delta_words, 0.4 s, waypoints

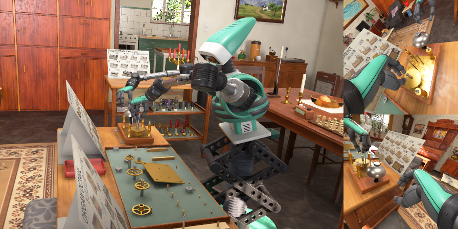R -228 498 1862, 12 85 -51, -63 -33 -70, 36, tips 15 21 124, 24 72 125, 7 72 126, -10 41 66, -21 40 59. L -127 474 1562, -9 99 6, 88 11 -46, 9, tips 15 -33 124, 25 -57 125, 6 -58 126, -10 -42 57, -22 -41 52. Base. Camera 595, 2 27 96, 100 -8 0

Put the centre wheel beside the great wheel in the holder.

R right 0 tipaway 0 close 1t500500500l499500499 L right 7 up 36 near 91 ccw 4 tipright 1 open 18t500508501i499489500m500490499r500502505l500502505 B500500500
